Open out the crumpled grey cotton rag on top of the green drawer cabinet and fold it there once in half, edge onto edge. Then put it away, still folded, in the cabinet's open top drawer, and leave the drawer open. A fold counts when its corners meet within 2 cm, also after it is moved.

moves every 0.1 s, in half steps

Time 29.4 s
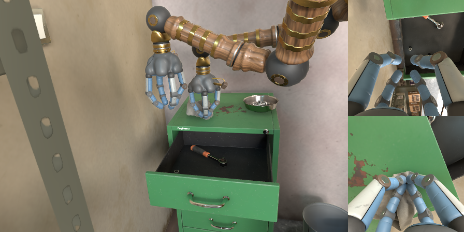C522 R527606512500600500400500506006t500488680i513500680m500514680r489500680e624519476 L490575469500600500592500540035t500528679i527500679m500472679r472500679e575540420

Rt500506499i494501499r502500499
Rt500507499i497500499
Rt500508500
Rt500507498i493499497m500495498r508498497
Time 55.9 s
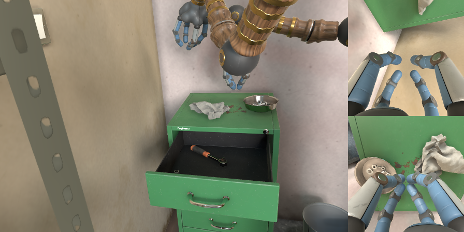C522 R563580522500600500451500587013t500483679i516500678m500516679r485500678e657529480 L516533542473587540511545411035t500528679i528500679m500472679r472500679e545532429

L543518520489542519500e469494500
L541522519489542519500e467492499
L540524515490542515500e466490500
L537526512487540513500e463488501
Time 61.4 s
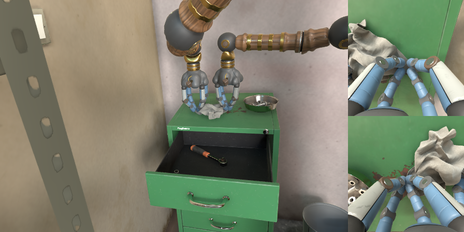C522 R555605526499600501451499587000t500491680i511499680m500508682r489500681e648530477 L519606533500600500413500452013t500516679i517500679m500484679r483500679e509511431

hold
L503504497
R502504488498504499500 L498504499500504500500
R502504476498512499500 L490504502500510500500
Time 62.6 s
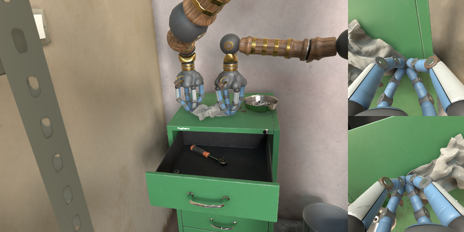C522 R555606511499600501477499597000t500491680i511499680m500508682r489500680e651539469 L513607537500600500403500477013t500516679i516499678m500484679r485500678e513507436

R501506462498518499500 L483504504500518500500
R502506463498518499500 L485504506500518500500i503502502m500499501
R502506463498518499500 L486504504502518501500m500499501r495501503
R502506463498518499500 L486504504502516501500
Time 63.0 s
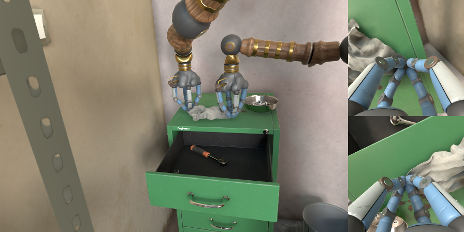C522 R555606505500600501488499599000t500491680i511499680m501508682r489500680e651543464 L510606538501600500401501489014t500516679i516499678m500483679r484499678e515505438

R502506470500514500500 L487504503500512500500
R501504483 L494504498499506502500
L498504496500502503500r495502502
hold
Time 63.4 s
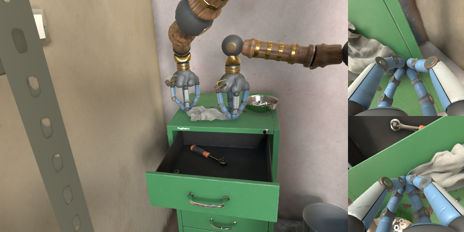C522 R555606501500600501496499600000t500491680i511499680m500508682r489500680e652544461 L508606539500600500400500496014t500516679i517499679m500483679r484499679e517503440

Li503503501
hold
hold
hold
hold
Lr495501503
hold
hold
hold
hold
Li502502502
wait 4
Lr494502502
hold
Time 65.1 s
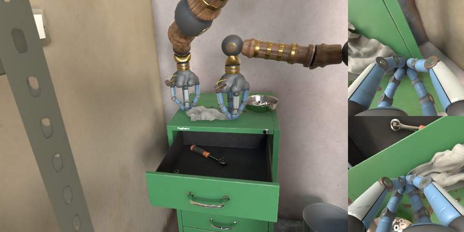C522 R555606501500600501496499600000t500491680i511499680m500508682r489500680e651544461 L508606539500600500400500496014t500517679i516500679m500483679r483500679e517503440

Li503502501
Lm501500500
hold
Lr496501503
Li503501501
hold
hold
hold
hold
Li502501501
Lr495500502
Li501501501
hold
hold
Lm499500500r495500503
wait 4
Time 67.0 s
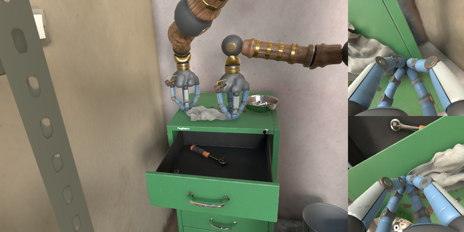C522 R555606501500600501496499600000t500491680i511499680m500508682r489500680e651544461 L507606540500600500400500496013t500517679i517500679m500484679r483500679e517504440

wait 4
R504506495
R511504491 L498504496
R516504484 L497506497
R518506484 L496504499r494501502
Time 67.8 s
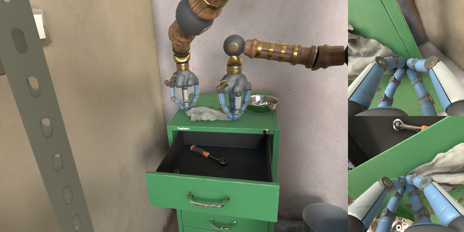C522 R557606499500600501496499600000t500491680i511499681m501508682r489500680e653546460 L507606540500600500400500496013t500517679i517500679m500483679r484499679e518503441

R516506487 L497504497
R509504492 L498504496r494502502
Lr494502503
Li501502501m501500500
hold
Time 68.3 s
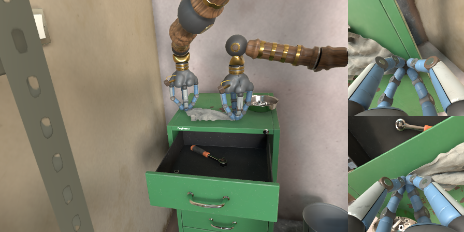C522 R558606498500600501496499600000t500491680i511499681m501508682r489500680e654547458 L506606540500600500400500496013t500517679i517499679m500484679r483500679e519502442

L501498496
L501494496500494500500
L499492494500484500500r496501502
L499484494502476501500
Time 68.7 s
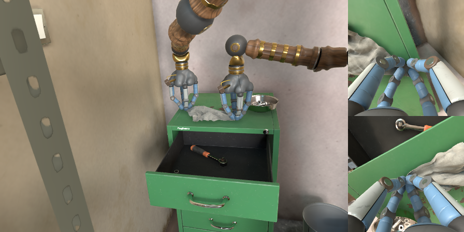C522 R558606498500600501496499600000t500491680i511499681m501508682r489500680e654547458 L506605540500600500401500488013t500517679i518501680m501483679r479501681e518502441

R504504495 L502478494502470501500i499500500m499500500r502500499
L502474494500466500500i499499499r504499498
L504472493500466500500r504499498
L503474490500468500500r503499499
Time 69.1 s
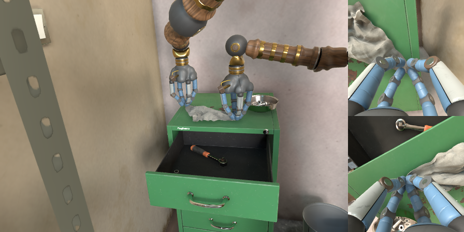C522 R558606498500600501496499600000t500491680i511499681m501508682r489500680e655547458 L506600540499600500407500463013t500517679i516500679m500483679r482500679e513503438

L501476483500468500500
L504478467500478500500
L508480444e446524450
L509482430500498497500e442528439
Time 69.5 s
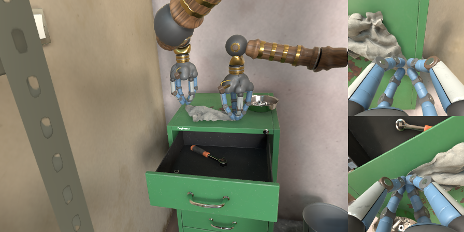C522 R558606498500600501496499600000t500491680i511499681m501508682r489500680e655547458 L507596531499600501413499451013t500517679i517500679m500483679r483500679e503507429

L510482422e449530434
L511484418
L510486420
L509488427
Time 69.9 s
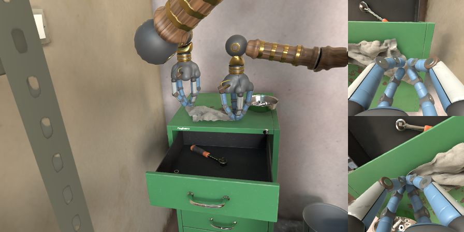C522 R558606498500600501496499600000t500491680i511499680m500508682r489500680e655547458 L509592514500600501413501451013t500517679i517500679m500483679r483500679e491515412

L508490444
L505494465497502500500
L506498484
hold
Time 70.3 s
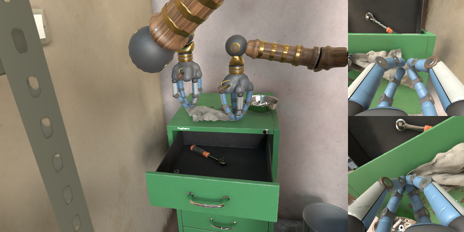C522 R558606498500600501496499600000t500491680i511499680m500508682r489500680e654547458 L510591507500600501413500451013t500517679i517500679m500483679r483500679e488519404

hold
hold
L516516493
L529532487
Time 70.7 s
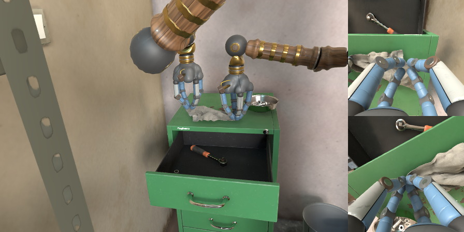C522 R558606498500600501496499600000t500491680i511499680m500508682r489500680e654547458 L512594506500600500413500451013t500517679i517500679m500483679r483500679e489519404

L530538486
L526536488e512512502
L518534491
L509530495
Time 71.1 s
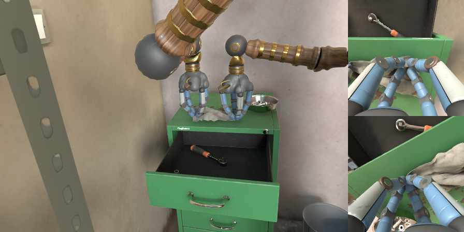C522 R558606498500600501496499600000t500491680i511499680m500508682r489500680e654547458 L516602504500600500413500451013t500517679i517500679m500483679r483500679e491523403

L505528497
L503524497
L501512498
L501502498500500500500
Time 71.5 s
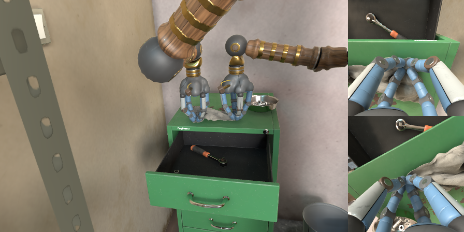C522 R558606498500600501496499600000t500491680i511499680m500508682r489500680e654547458 L516606504500600500413500451013t500517679i517500679m500484679r483500679e493525403

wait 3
L503500500
L501502498
R504506498 L494502495
L486502491
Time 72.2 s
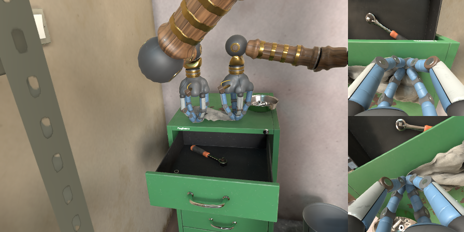C522 R558606498500600501496499600000t500491680i511499681m501508682r489500680e654547458 L516606504500600500413500451013t500516679i517500679m500483679r484500679e493525402

L483502489
L485504487t500501500m501500500r499500500
L485504487
L483504489
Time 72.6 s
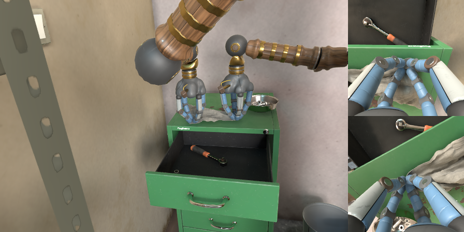C522 R558606498500600501496499600000t500491680i511499681m501508682r489500680e654547458 L512607502500600500413500451012t500516678i516500678m500484679r484500678e491526400

L483506489i501500501r498500501
L485506490m500499500
L489506491t500502501
Lm499500500r498501501
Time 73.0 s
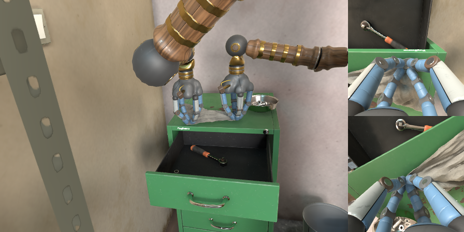C522 R558606498500600501496499600000t500491680i511499681m501508682r489500680e654547458 L509607500500600500413501451015t500516678i516498679m501482679r484500678e490526398

R504504498 Li502502501
L500506497t500502501
Li502503501m499502500
R501498498500496500500 Lt500502502
R503494500498488499500 Lm498502500
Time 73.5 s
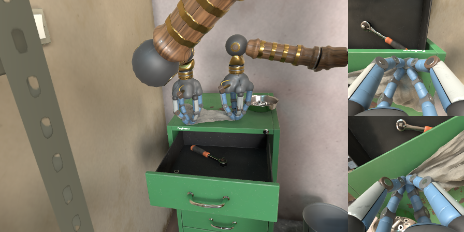C522 R558605497500600501493499600000t500491680i511499681m501508682r489500680e654547458 L509607500500600500413501451014t500516679i517500679m501483679r483500679e490526397

R504490498498478499500 Lm498502500
R504484498498472499500 Li502502501
R503478500498468499500
R502476501497466500500 Lr498500501
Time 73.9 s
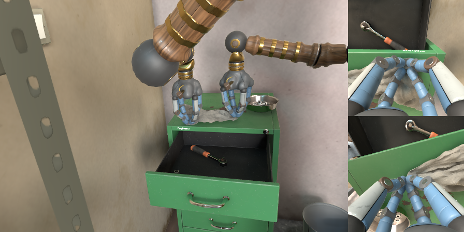C522 R558602497500600500471500596000t500491680i511499681m500508682r489500680e655545461 L509607500500600500413500451011t500516679i517501679m499484679r483500679e490526397

R500476503499466502500
R501476508500468500500 Lt500504501
R501476521498474499500 Lm500499500
R497470547t500514491i479501487m500480485r521500487e488462545
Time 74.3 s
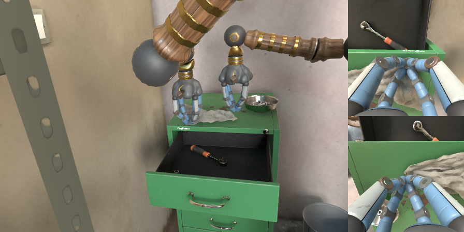C522 R558596501501600499451501587000t500491680i511499681m500508682r489500680e655542466 L509607500500600500413500451013t500517679i517501679m499484679r483500679e490526398

R495464566500496500500t500508495i488500493m499490492r512499493
R494466570t500505497i493500496m498494495r507499496 Lm501499500
R494472560t500505497i493499496m498493495
R497478544t500505497 Li502500501m501499500
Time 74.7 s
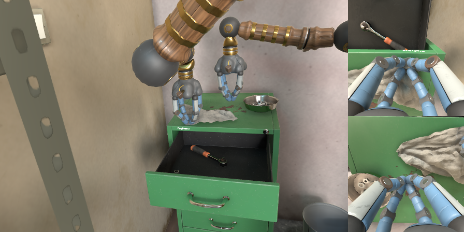C522 R556590516501600499451501587000t500490680i512500681m500510681r488500681e651533475 L509607500500600500413500451014t500517679i517501679m500484679r483500679e490526397

R498486527r508498495 Lt500502502r498500502
R501494511t500505497i493499496
Rm499493496
Ri493500496r508498496
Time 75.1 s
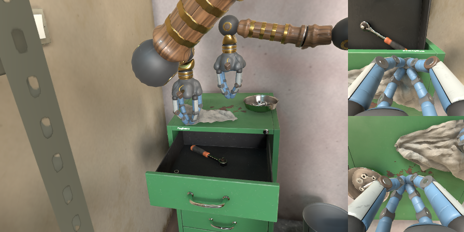C522 R556589518501600499451501587000t500490680i512500680m500510680r488499680e650531477 L508606500500600500413500451014t500517679i517501679m500483679r484500679e490526397

Rr507498496 Li502500501
Rt500505497m500493496 Lt500503501
Ri494500496r507499496 Lr497501501
Rm500494496
R501500498
Rt500504497 Li502499501
hold
Lr497501501
hold
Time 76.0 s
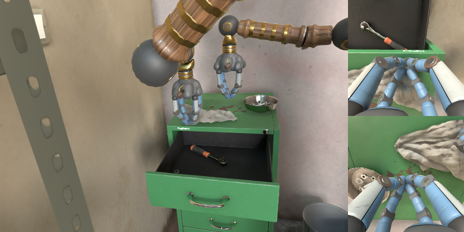C522 R556589518501600499451501587001t500489679i512500680m500510680r488499680e650531477 L508607500500600500413500451014t500517679i517500679m500483679r483500679e490526397

R497502500500490500500
R492506504500478500500r506499497
R488510505500470500500i494500497
R488512505502466501500
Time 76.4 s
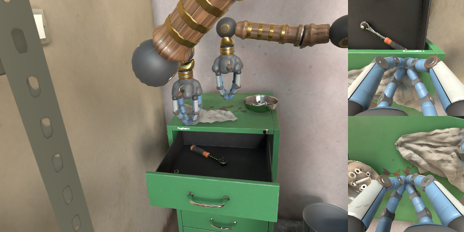C522 R553591520501600499436501577001t500489679i512500680m500510680r488499680e649529478 L508607500500600500413500451014t500517679i517500679m500483679r483500679e490526397

R486512504500466503500e490482515
R486510504499466502500
R488508505500466500500m500494497r506500497 Lr497500501
R487512503502466501500 Lr498500502
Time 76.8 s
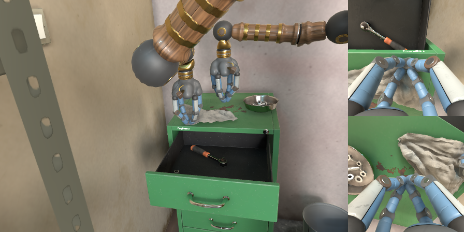C522 R550594521501600499418501557001t500489679i512500680m500510680r488500680e647526481 L508607500500600500413500451014t500517679i517500679m500483679r483500679e490526397

R486510504502466501500t500504498i495500497r505500497
R488510505500466500500
R488512505500466500500
R486512504500466503500m501495497
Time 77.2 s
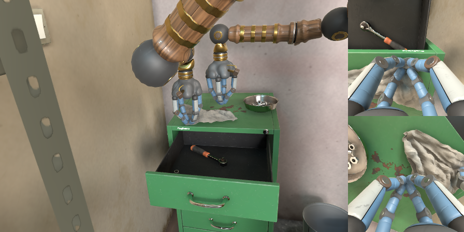C522 R547597522501600500406501533001t500489679i513500679m500510680r488500680e643523482 L508606500500600500413500451014t500517679i517500679m500483679r484500679e490526397

R487510503500466503500r505500497 Lr497499501
R492510501502468501500
R492512501502476501500
R493514499500486500500m500495497
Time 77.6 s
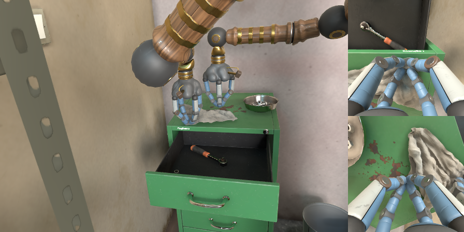C522 R544599523500600500401500512001t500489679i513500679m500510680r488500680e641521483 L508607500500600500413500451014t500517679i517500679m500483679r483500679e490526397

R493518496500494500500
R494520495i495499497e484494497
R497520495t500503498
R497518495m500495497
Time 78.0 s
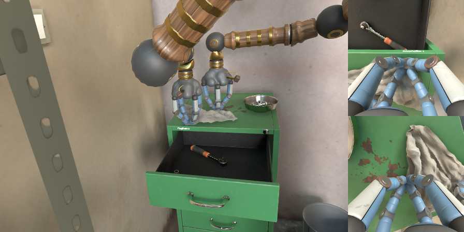C522 R542604522500600500401500511001t500489679i513499679m500510679r488500679e639521482 L508607500500600500413500451014t500517679i517500679m500483679r483500679e490526397

R498514496t500505497i492500496m500491497r508500496
R500504497t500512493i483500490m500481491r517500490
Rt500518490i474500484m500472485r526500484 Li501499501
Rt500518489i473500483m500472483r527500483 Lt500502501
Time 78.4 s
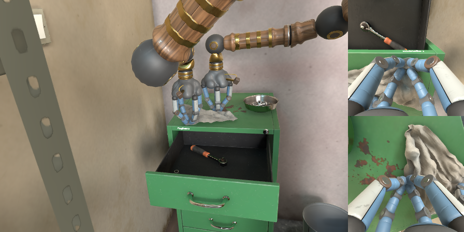C522 R542606521500600500401500511000t500491679i512499679m500507680r489499679e638521481 L508607500500600500413500451014t500517679i517500679m500483679r483500679e490526397

Rt500518490i474501484
R503500500i473501483m500473483r527501483
R503502500 L504504498
R508502506t500518489i473501483
R516502516t500519489 Li502500501
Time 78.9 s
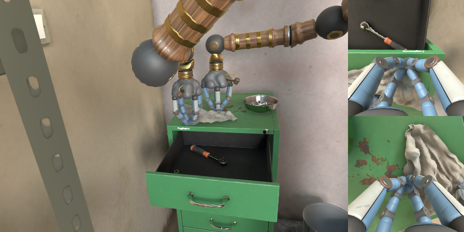C522 R542606522500600500401500511000t500491679i511499680m500507681r489499680e638521481 L508606500500600500413500451014t500517679i517500679m500483679r483500679e490526397

R519504521
R520504522i472501482m500472482r528501482
R522504524 Lr498500501
R522504524 L503506500
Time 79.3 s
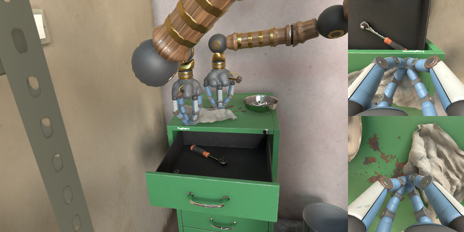C522 R545606526500600500401500511000t500491680i511499680m501507681r489499680e640521482 L508606500500600500413500451014t500517679i517500679m500483679r483500679e490526397

R522506521i472501482
R522506521
R522506524 L504504498
R522506524
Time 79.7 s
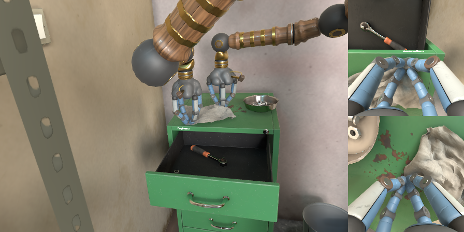C522 R549606531499600500401499511000t500491680i511499680m501507681r489499680e641520483 L508606500500600500413500451014t500517679i517500679m500483679r483500679e490526397

R523506522
R522506521
R517506514 Lr499501502
Lt500501501
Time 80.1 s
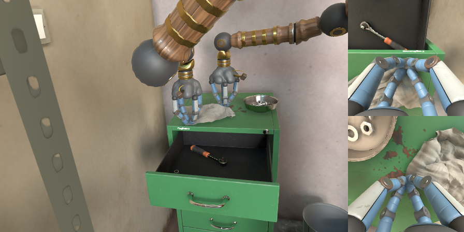C522 R553606536499600500401499511000t500491680i511499680m501507681r489499680e643520484 L508606500500600500413500451014t500517679i517500679m500483679r483500679e490526397

Li502501501
L501506498r498500501
hold
R509506505
R517506511 L504504498
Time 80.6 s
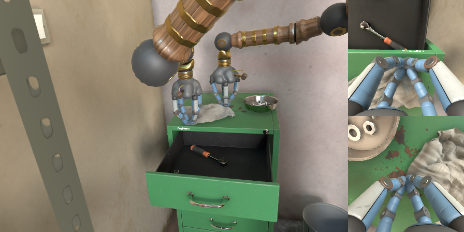C522 R553606537500600500401500511000t500491680i511499680m501507681r489499680e643519484 L508606500500600500413500451014t500517679i517500679m500483679r484500679e490526397

R520506514 Lt500501500
R521506515 L504506498
R521506515
R521506515 Li501500501r497500501
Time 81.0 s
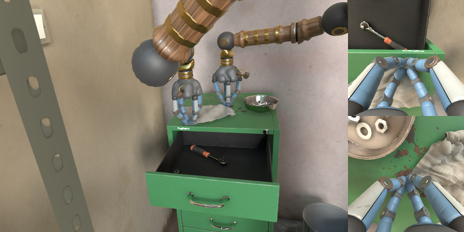C522 R556606540499600500401499511000t500491680i511499680m501507681r489499680e645519485 L508606500500600500413500451014t500517679i517500679m500483679r484500679e490526397

R521506515
R520506517
R515506510
Lr498500500
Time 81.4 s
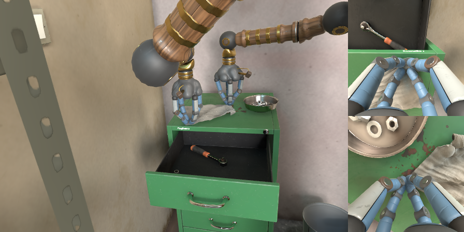C522 R559606543499600500401499511000t500491680i511499680m501507681r489499680e646519486 L508606500500600500413500451014t500517679i516500679m500483679r483500679e490526397

hold
hold
R506488499t500517489i474501483m499474483r526500483 L500482500t500504500i505500500m500497500r495500500
R503468497t500506494i487501490m499488491r513500490 L494458501i506500500m500496500
R492456485501504498500t500490499i505501497m500509497r495501497 L486442501t500502500i503500500m500497500r498500500
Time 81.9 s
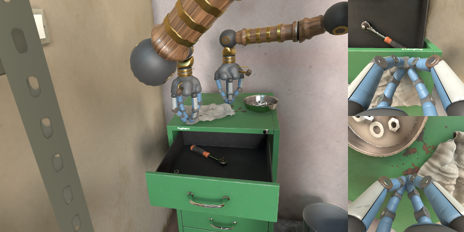C522 R560603544500600500401500511000t500490679i512499680m500507681r489499680e647519486 L508602500500600500413500451019t500520679i520500679m500481678r479500679e489525397

R480460468501512498500t500488499i514501499m500519499r486501499 L479442503m500499500r501500500
R467474452498522499500t500485501m500519500 L469454503i499500500
R458490441498530499500m500512501 L464466506
R452498439500532500500m500505500 L461472506498500499500
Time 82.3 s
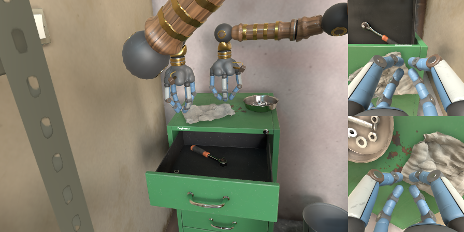C522 R552597534501600500404501526030t500475679i524500679m500525679r476500679e644520484 L501592501500600500413500451021t500520679i520500679m500480679r480500679e485520398

R452498439500532500500t500499500r498500500e464506483 L461472506
R453496438500534500500e463502485 L462472508
R454496436500534500500 L462472508
R454496436500532500500 L462474508
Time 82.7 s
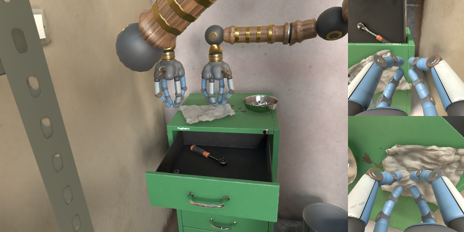C522 R541597520501600500414501551032t500474679i525500679m500526679r474500679e638522480 L492586503501600499413500451021t500520679i520500679m500480679r480500679e482516399

R456498440500530500500 L464474506e488474514
R464502452502526501500 L473480504e490476512
R474508465500522503500 L479484503
R485516477499514502500 L487486503
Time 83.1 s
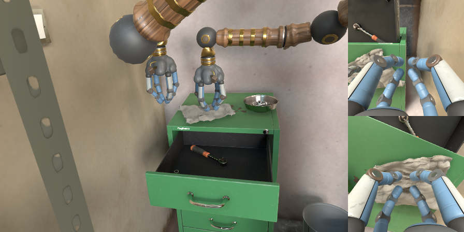C522 R532597510501600500426500567032t500474679i525500679m500526679r474500679e631524476 L484582505501600499413500451021t500520679i520500679m500480679r480500679e479511400

R494524485 L490488502
R499528492 L493490502
R501528496 L497492500
R501526498 L498494499
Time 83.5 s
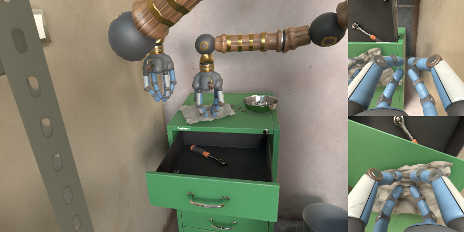C522 R531604508501600500428501569032t500474679i525500679m500526679r474500679e629526473 L482580505501600499413500451021t500520679i520500679m500480679r480500679e479510401

R503522500 L498496499
R504514498
R504504498
Ri501500500 L503498500
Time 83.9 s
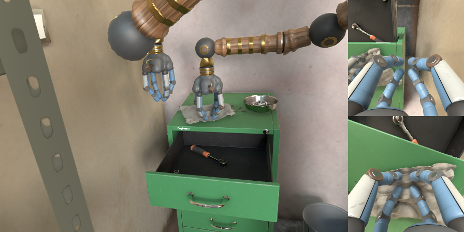C522 R531607508501600500427500569031t500475679i525500679m500525679r475500679e629526472 L482580505501600499413500451021t500520679i520500679m500480679r480500679e479510401

hold
Rt500499500
hold
L503496500
Ri501500501
Rt500499501m499501501
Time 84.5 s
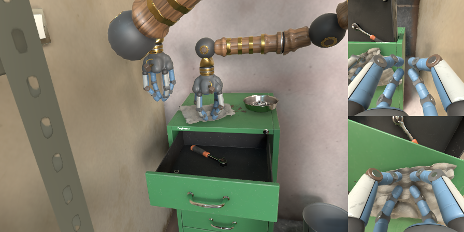C522 R531607508500600500427500569031t500475679i525500679m500525679r475500679e629526472 L482580506501600499413500451021t500520679i520500679m500480679r480500679e479510401

hold
Rr499500501
Ri502501501
hold
Rm500502501
R504502498500492500500
R507502498500478500500t500498501
R507504498500470500500i502500501m500502501
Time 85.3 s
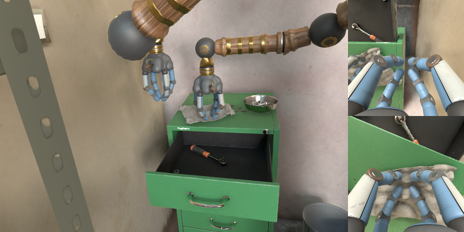C522 R531607508501600500422500563031t500474679i526501679m500525679r475500679e629526473 L482580506501600499413500451021t500520679i520500679m500480679r480500679e479510401

R508504496500466500500
R507502495500464500500i502499501
R505502497500466500500
R507504498500466500500r498501500
